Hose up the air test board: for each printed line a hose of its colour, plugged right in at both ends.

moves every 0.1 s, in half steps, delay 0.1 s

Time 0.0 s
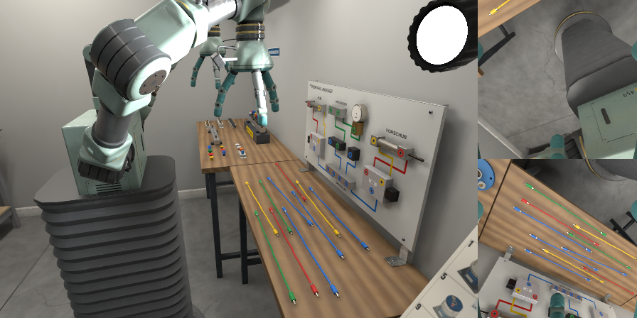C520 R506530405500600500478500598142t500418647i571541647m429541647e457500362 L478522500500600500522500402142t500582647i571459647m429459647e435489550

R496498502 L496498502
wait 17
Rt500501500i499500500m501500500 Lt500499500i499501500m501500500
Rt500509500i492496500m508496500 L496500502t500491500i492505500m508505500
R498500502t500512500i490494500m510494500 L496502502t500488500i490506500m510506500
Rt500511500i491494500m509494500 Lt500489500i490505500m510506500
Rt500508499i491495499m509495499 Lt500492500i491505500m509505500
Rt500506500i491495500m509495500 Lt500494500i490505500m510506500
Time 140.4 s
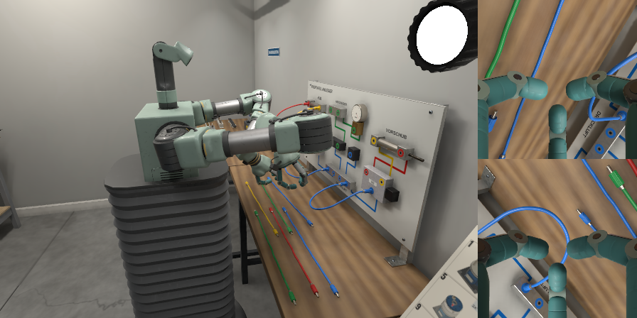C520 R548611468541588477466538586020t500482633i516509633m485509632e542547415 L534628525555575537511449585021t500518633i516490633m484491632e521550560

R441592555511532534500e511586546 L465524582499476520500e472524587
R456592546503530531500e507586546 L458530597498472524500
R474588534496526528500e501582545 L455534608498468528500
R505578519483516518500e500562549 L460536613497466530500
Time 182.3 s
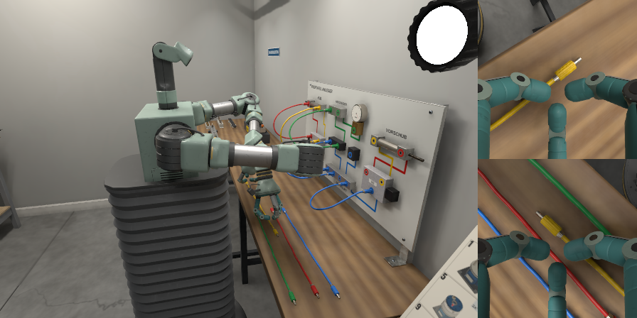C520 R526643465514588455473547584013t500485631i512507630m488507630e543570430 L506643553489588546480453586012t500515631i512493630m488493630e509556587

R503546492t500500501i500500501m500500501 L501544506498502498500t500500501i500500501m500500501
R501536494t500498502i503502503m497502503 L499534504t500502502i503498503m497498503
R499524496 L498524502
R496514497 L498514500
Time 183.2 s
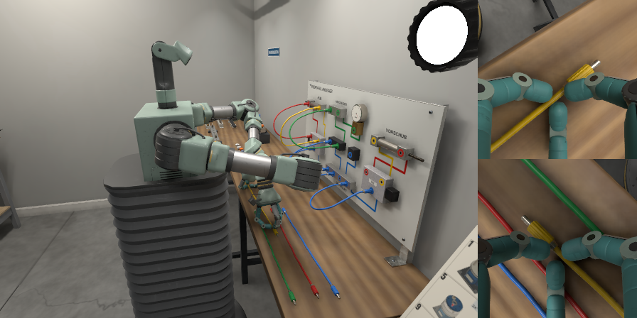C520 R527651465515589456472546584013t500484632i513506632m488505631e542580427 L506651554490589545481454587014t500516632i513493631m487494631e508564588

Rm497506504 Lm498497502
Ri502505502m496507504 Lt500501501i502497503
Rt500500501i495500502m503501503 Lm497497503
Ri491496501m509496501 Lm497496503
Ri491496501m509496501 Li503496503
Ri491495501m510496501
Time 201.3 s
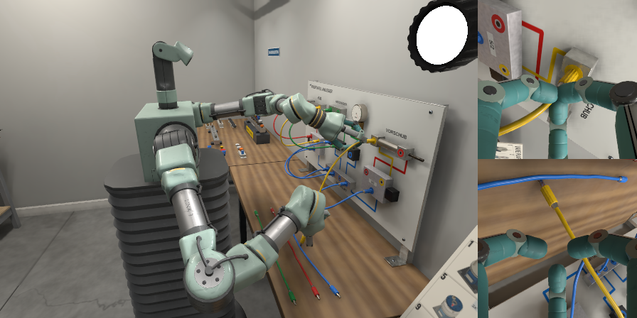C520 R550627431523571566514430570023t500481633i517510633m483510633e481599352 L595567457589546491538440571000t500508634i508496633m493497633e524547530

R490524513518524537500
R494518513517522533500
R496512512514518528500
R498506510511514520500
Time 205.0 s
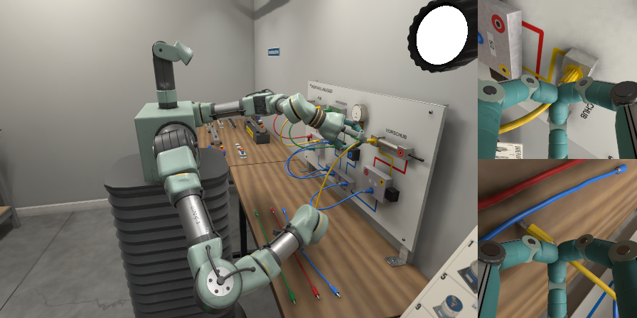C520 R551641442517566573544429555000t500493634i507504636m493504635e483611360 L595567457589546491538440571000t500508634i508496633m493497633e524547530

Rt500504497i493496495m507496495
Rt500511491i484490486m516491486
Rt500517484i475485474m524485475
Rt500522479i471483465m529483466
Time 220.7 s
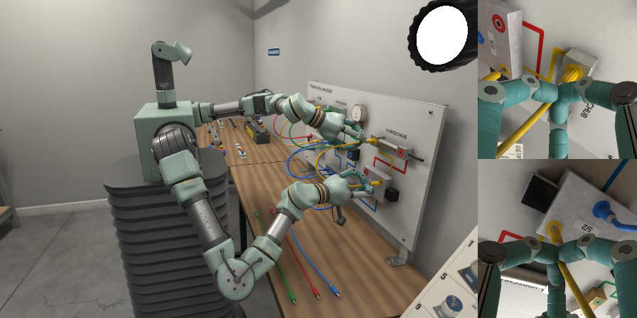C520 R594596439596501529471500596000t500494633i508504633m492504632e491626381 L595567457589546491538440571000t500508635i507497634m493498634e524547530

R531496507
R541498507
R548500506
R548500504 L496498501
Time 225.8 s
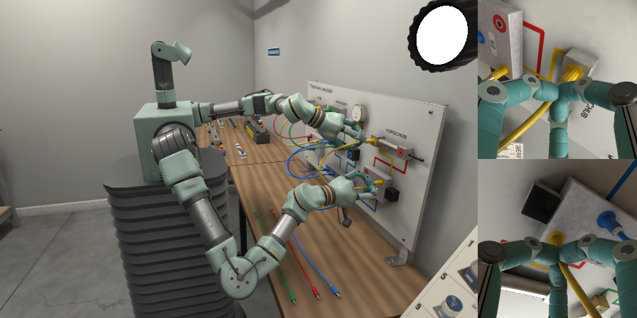C520 R598598439596501529471500596000t500495633i508505632m493506632e493626381 L595567457588546491538441571000t500508636i507497635m493498635e524547530

R488498500
Rt500521480i472484471
hold
hold
Ri473484471 L500496502
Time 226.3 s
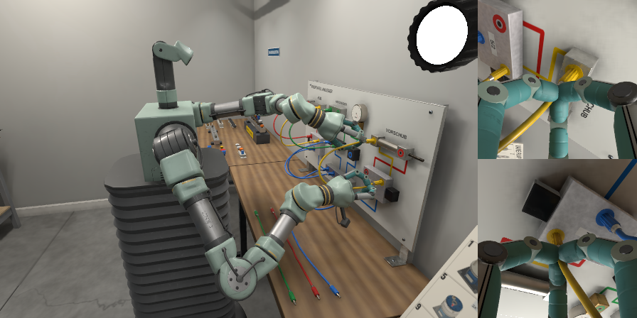C520 R597598439596501529471500596000t500494634i508505633m493505632e492626381 L595567457588546491538441571000t500508636i507497635m493498635e524546530

R496500501t500514486i479488480m520488481 Lt500483482i478511476m523511476
Rt500500494i494497493m505496493 L502496502t500498491i494502490m506502490
R496500499t500489498i506504499m493503499 L501496504t500509496i507495497m493494497
R495498491t500488499i508505500m492505500 L497492508t500510497i509493498m491493498
R491498480t500489501i508505500m492505501e490498488 L486484512t500510501i509493500m490492500
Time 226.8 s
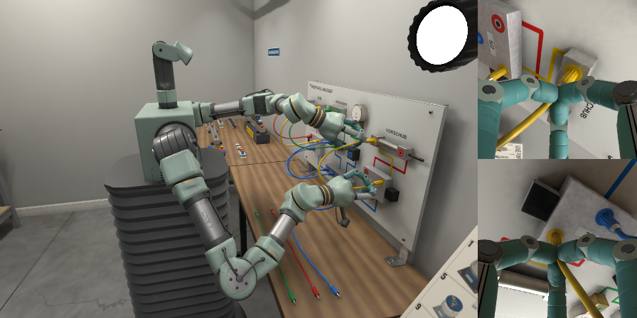C520 R597598439596501529471500596004t500491631i509505632m490505632e492626381 L596567457588546491538441571002t500509631i509497632m492497632e524547530

R481496469t500496501i505503501m494503501e479494476 L473476518t500504501m494496501
R472496461498500502500i501501501m499501501e471486463 L460470522i501499501m498499501
R454494460490500513500 L437476516
R439494466482500524500t500501500m502499500 L414484505m501501500
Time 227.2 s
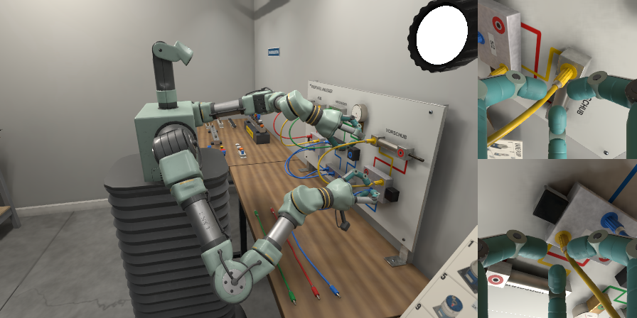C520 R595598434596501529471500596023t500481632i516510632m483510633e488625377 L593565459588546491538440571022t500518633i517490632m483490632e524545533

R431494465473496532500 L400494494
R429496462468492535500 L396496490
R436500457466488535500 L402498491
R444504457464488535500 L408502492
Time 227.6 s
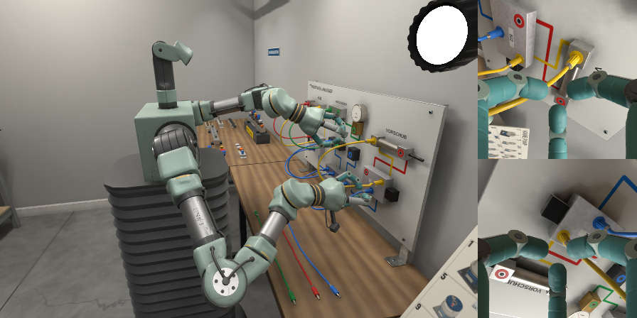C520 R586598428594519529469508595020t500482632i516509633m484509633e486612363 L578563459589545490538441571021t500518633i516491633m484491633e523541534

R454510460464492535500 L415508497502498502500
R461514464464496535500 L421514502501496504500
R468518469466504535500 L428520507501492506500
R476522474470510538500 L438528510499490508500
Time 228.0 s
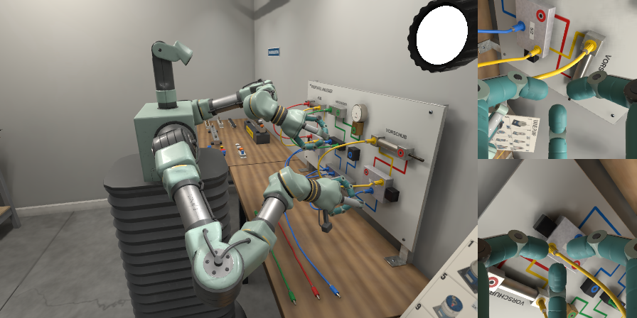C520 R578600421587542528461520590020t500482632i516509633m484509633e485592351 L565564457588546491538440571021t500518633i516491633m484491633e522535532

R480526483474516538500 L447534516500486510500
R485526492477520541500 L454540519500484512500
R488526498482524540500 L462542522500482514500
R488524502484526540500 L466546523500480514500
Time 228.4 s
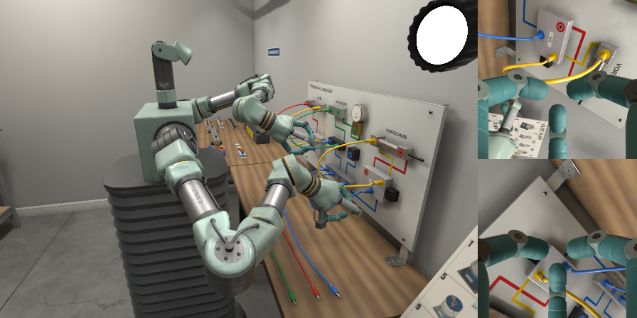C520 R574606417577562514463526589020t500482632i516509633m484509633e493588352 L555570459586550497536442573021t500518633i516491633m484491633e520530528

R487522506488528541500 L470546526499480516500
R484520510489528541500 L472548526501478516500
R480518509491528541500 L471548528501476518500
R474516510493526543500 L471550528501474518500
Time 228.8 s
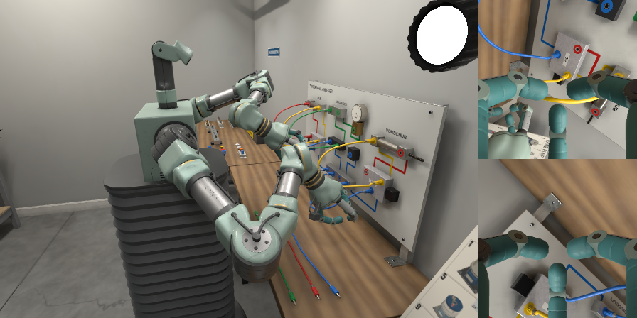C520 R572611417562579498471526592020t500482632i516509633m484509633e505588360 L550578463582557506532446577021t500518633i516491633m484491633e518527525

R466514509497522544500 L469554530501474520500
R456512507499520546500 L469558530501472522500e501512482
R443510503501514547500 L466564535500468524500e504518486
R429510499501510547500 L464572537500464526500
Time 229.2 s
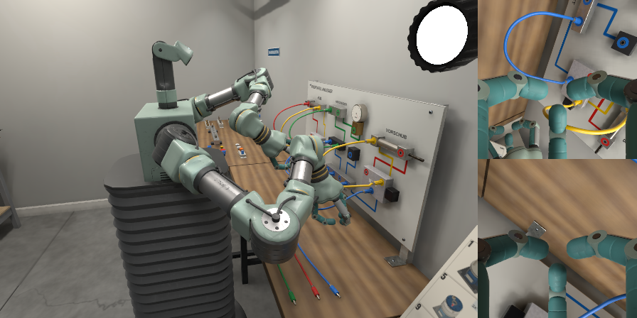C520 R567614417540591488477522595020t500482632i516509633m484509633e514581365 L546587467573566518527449581021t500518633i516491633m484491633e517525522

R417510489499502544500 L461578540500462528500
R410512480496498538500 L461580542499460530500
R411516472491494531500 L461582544501460531500
R418522465484492522500 L461584544501460531500e516550501
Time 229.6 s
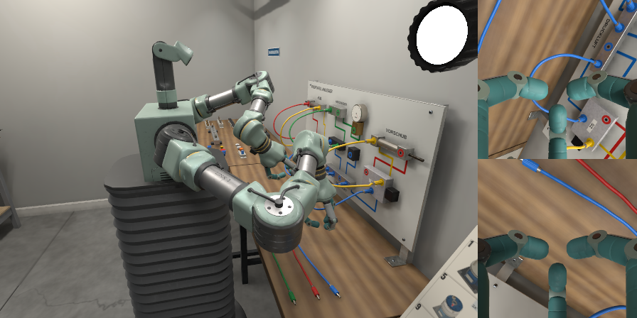C520 R554617416516598486476518595020t500482632i516509633m484509633e514575363 L540600474557576531517452586021t500518633i516491633m484491633e518528519

R431532461478496513500 L461584544501460531500e519558507
R446540457473500506500 L463584543499460530500
R464550458470508499500 L467586541499460530500
R482558459468512495500 L471586540499460530500
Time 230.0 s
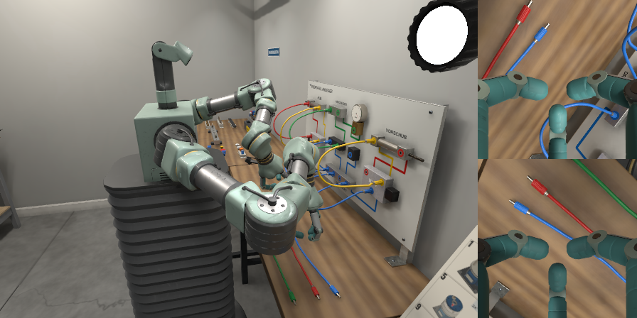C520 R543622409508597476471525592020t500482632i516509633m484509633e510573359 L533614481535584541505454589021t500518633i516491633m484491633e520536520

R497566465469516493500 L480588535501460531500
R508570473473518492500 L489588531501460531500
R513562482479514493500 L499580522500464526500e512586514
R512552490487510494500 L503568517499470522500
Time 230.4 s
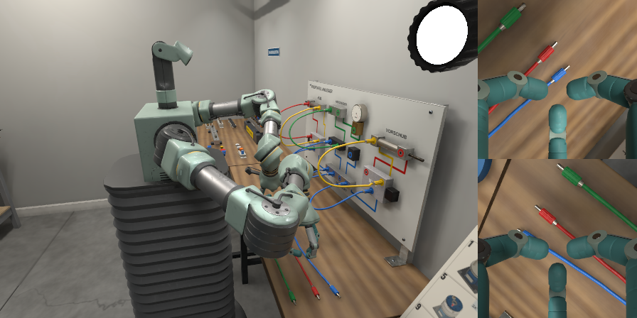C520 R541632402508591459479541589020t500482632i516509633m484509633e511576361 L529629487510588547493454588021t500518633i516491633m484491633e523547523

R507536495492506497500 L506550511499480516500
R502522498 L505534509500486510500
R500510500 L501518504499492506500
L500508502500496502500
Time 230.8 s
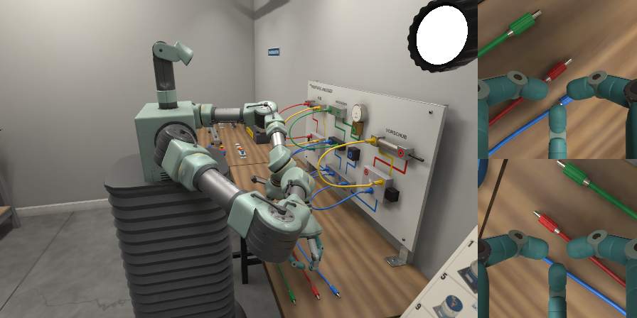C520 R543640400508588454485547587020t500482632i516509633m484509633e512581363 L529639489494588547485453587021t500518633i516491633m484491633e524557524

R498500502
hold
hold
hold
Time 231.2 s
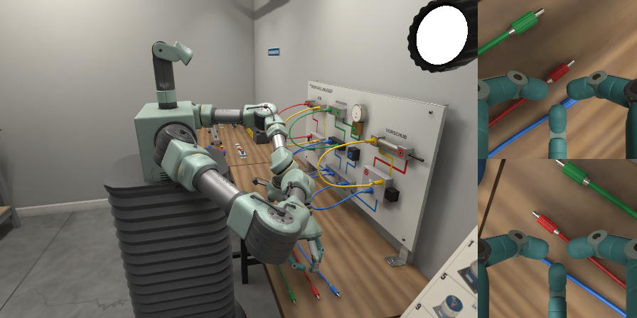C520 R544641400508588454485547587020t500482632i516509633m484509633e512581363 L530640489492588546484453587021t500518633i516491633m484491633e524559524

hold
R501510496500496500500i499499499 L498512502500506500500
R502524490500492500500t500503498i495497497m505497497 L500526500500512500500t500496498i495503497m505503497
R504538486500488502500t500502500i498499500m502499500 L500542500500516500500t500498500i498501500m502501500
R504544486500486500500t500504498i495497497m506497497 L500548498498518500500t500495497i494504496m506503496
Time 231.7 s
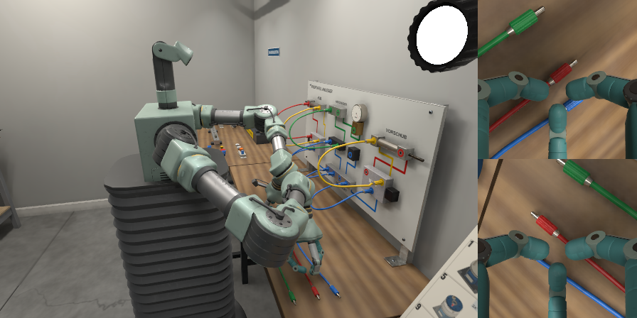C520 R544643399509588454483547587016t500484632i513508632m486508632e511583363 L530643489493588547487453587016t500516632i514492631m486492631e524560524

R504542490500488500500t500499501i501500501m499500501 L500544500t500501501i501500501m499499501
R501534494t500499501 L500536500t500501501m499499501
R498522498i502501502 L500522502
R498512500 L498514502i501499501
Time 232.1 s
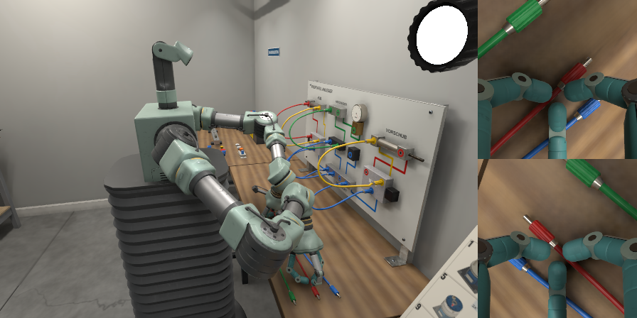C520 R545650397511588455477547585015t500484632i513507632m487507632e507588362 L530650488496588547493453588015t500516632i513493632m487492632e524567524

L498506502
Lm500500501
hold
Rt500500501i501501501m499501501 Li500499501m500499501
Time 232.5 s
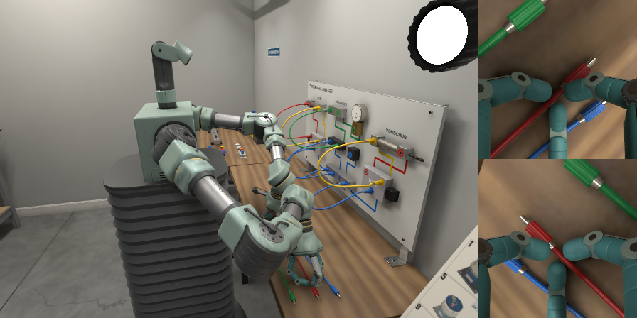C520 R545651397512588455477547585015t500484632i513507632m486507632e507589362 L530651488497589546493453588015t500516632i514493632m486493632e523568523

Ri501502501
Rm499502501
Lt500501502i500498502m499498502
Rt500502501i498500501m501500501 Lt500499501i498499501m502499501
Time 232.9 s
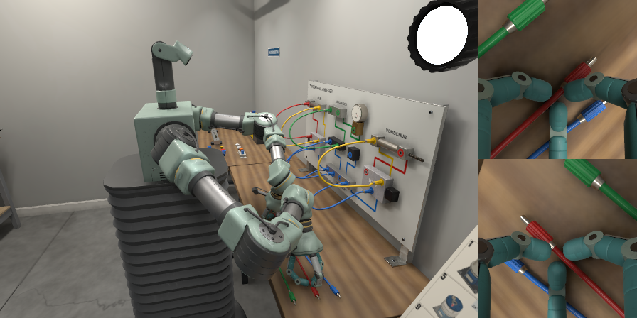C520 R545651397512588455477547585015t500485632i514507632m487507632e507589362 L530651488497589546493454588014t500516632i514493632m486493632e523568523

Rt500504501i496498501m504498501 Lt500496501i496501501m504501501
R498502502t500504501 Lt500496500
Rt500504500i495498500m504498500 Lt500496500i496502500m504502500
Rt500504500i495498500m505498500 Lt500501500i496502500m504502500
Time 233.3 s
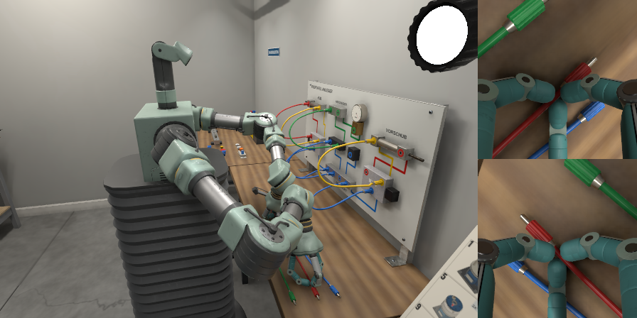C520 R545651397512588455477547585007t500489633i511505633m490505633e507589362 L530651488497589546493454588007t500512632i510495632m490495632e523568523

Rt500499500i495498500m505498500 Li496502500m504502500
Ri499500500m505497500 Li495502500m505502500
Rt500504498i495498497m504498497 Lt500498499i497501498m503501498
Rt500513492i484492487m514492487 Lt500489494i486507489m514507489
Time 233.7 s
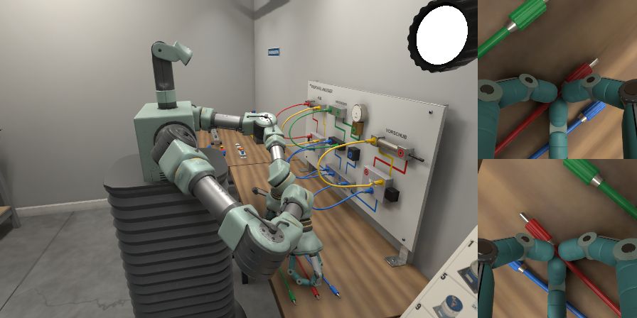C520 R545651397512588455477547585006t500487633i510504634m492504634e507590362 L530651488497589546493454588006t500513632i509496633m491496633e523568523

Rt500520485i476488476m522488476 Lt500482487i478511478m522511478
Rt500522481i473486471m525486471 Lt500479483i474514472m526514472
Ri473486472m525486473 Lm526514473
Ri474486473m524487475 Lt500480483i475513474
hold
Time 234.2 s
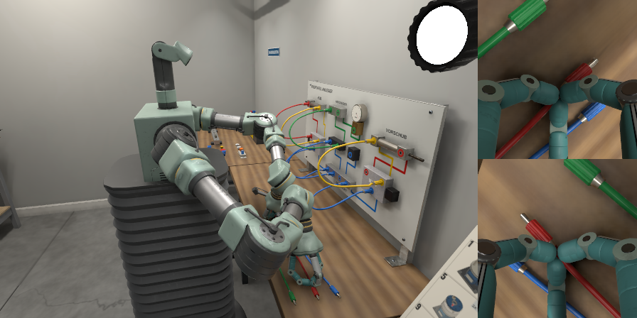C520 R545651397512588455477547585003t500490633i509504632m493503631e507590362 L530651488497589546493453588003t500511633i508497631m491497631e523568523

Lt500480482
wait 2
R496498501 L498500502
R495494503 L498496500
R497482506 L498482498
R497466508 L499466496500500500500
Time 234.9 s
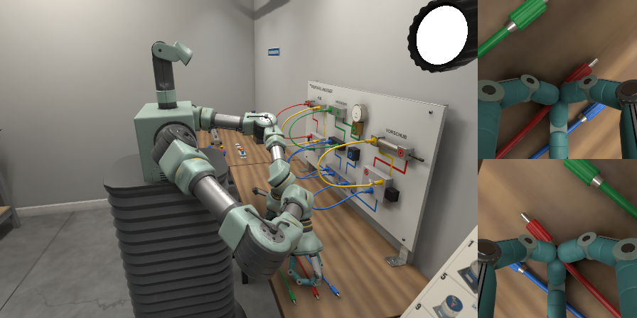C520 R545651397512588454477547585003t500490633i509504632m493503631e507590362 L530651488497588547493453588003t500511633i508497631m491497631e523568523

R496448512t500521481i473487474 L499448494t500479482i475513474
R494438511 L497440491
R496442510m525488475 L499444494i474513474m525512475
R497454508t500521480i474487474 L499456496t500479481m525512475
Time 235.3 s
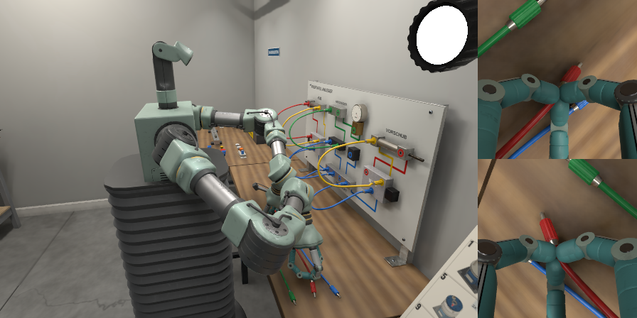C520 R545645398512588455477547585001t500491634i509503631m493502630e509585362 L531645487497588547493453588001t500510633i508498631m493498631e524563522

R497470506m525487475 L498472498
L498484500i473513473m526512474
Ri473487474
Lt500479480
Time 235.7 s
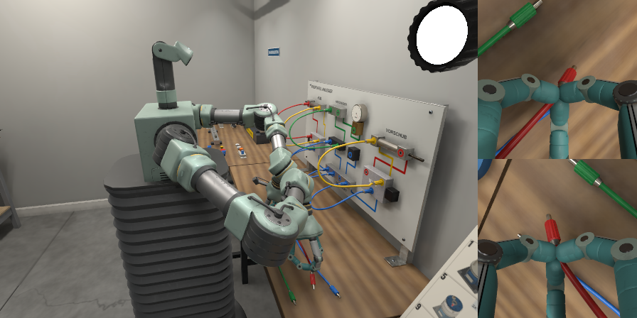C520 R545639399512588455477547585001t500491634i509502631m493502631e510581362 L531640486497588547493453588001t500510634i508498632m493498631e524558522

hold
Rt500522479i473487473m526487474
R500496502 L496494501498502498500
R506492503 L496484497495504491500
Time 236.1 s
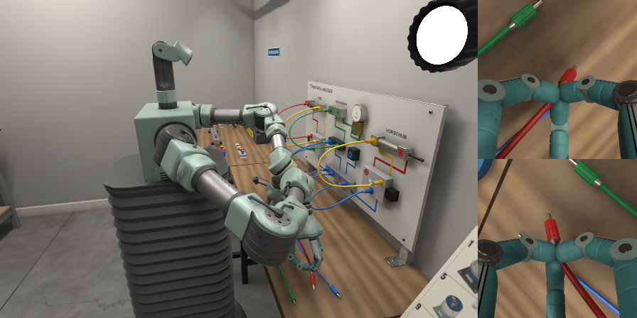C520 R545639399512588455477547585001t500491634i508502632m493502631e510581362 L531639486497588547493453588000t500510634i508498632m493498631e524558522

R513488506 L495472493493508483500
R521480509 L498454488488512472500m526513473e500466510
R526472512500498498500 L501442482485516465500
R530464513501492494500e517484511 L505432479484518461500
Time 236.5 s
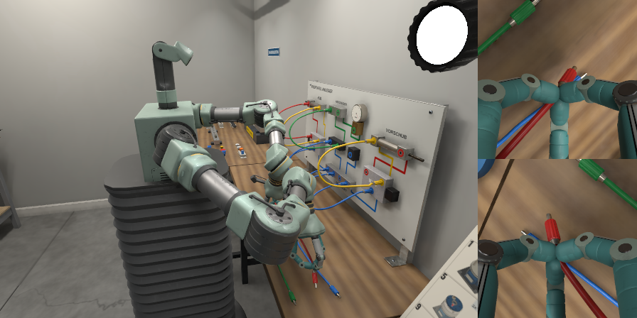C520 R547638400512588455477547585001t500491635i508502632m493502631e511580363 L531636485505590544493456590000t500510634i508498632m493498631e524554523

R532456515500486488500e512480504 L510430473482518459500
R532450517501478482500e503484496 L515430470482518459500
R533444519502470476500 L519434467482518459500
R535438522504466472500 L522440465482518459500
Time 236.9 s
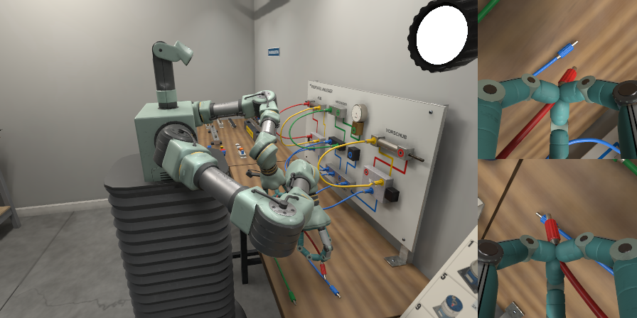C520 R552632402519588456474548584001t500491635i508502632m493502631e513577363 L533626480530589534494466594000t500510634i508498632m493499631e523545524

R537434524505464470500 L522446463482520459500
R539428524505462470500 L522454461482520459500
R538424526503462470500 L523462459482520459500
R538420528503462468500 L523472457482520459500e500508488
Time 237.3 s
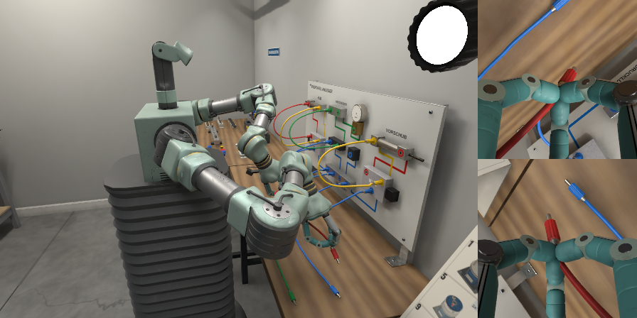C520 R559622406540584465466550580001t500491635i508502632m493502631e511577361 L538617474553582521497476597000t500510634i508498632m493499631e522539524

R538418528503462468500 L523478457482520459500e502520486
R538420530505464470500 L523482459483520457500
R538418528505464470500e481506489 L523480459483520457500
R536422528504466472500e482508487 L524480461483518457500i472513472
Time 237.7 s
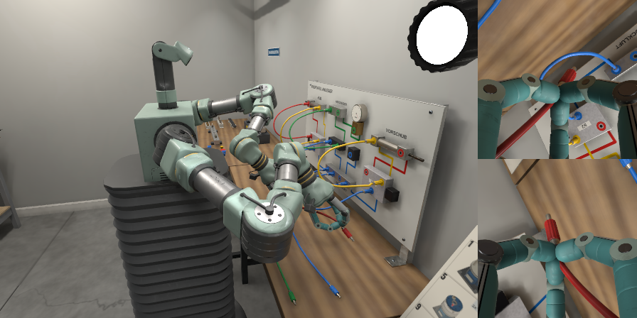C520 R566610410560576477458555573001t500491635i508502632m493502631e508576359 L543612467572569508504485599000t500510634i508498632m493499631e522540521

R536422526502466472500 L528476464483518457500e508548499
R534424526502466472500 L532474467483518457500e512566512
R536424528502466472500 L537470471483518457500t500478479e514582527
R536424528503464470500 L544466477483516457500e513572532
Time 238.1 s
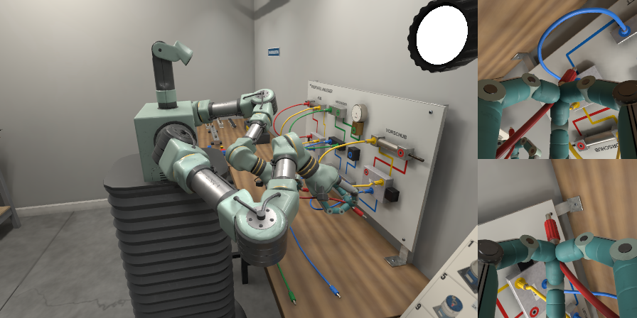C520 R573597415574567492454559566001t500491635i508502632m493502631e506577357 L549609460587549494511492599000t500510634i508498632m493499631e522546520

R536424528505464470500 L551464482484514459500
R536424526505462468500 L559462487486514461500
R534428526505462468500 L562464492489512466500
R535432524505462468500 L567466498490510474500e502494523
